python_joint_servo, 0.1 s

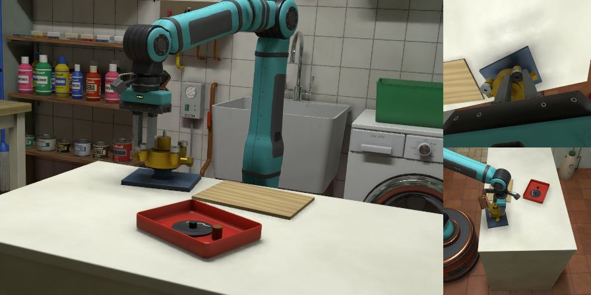R joints 3 -7 111 0 76 167, 576 -30 101, 0 0 -100, 17 -99 0, 22. Camera 1495 763 351, -83 -52 -21, -54 84 6
arm.servo_j([0.058, -0.124, 1.940, -0.001, 1.327, 2.914])
arm.gripper.move(0.022)

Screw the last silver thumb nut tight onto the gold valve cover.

arm.servo_j([0.058, -0.124, 1.939, -0.001, 1.328, 2.812])
arm.gripper.move(0.000)
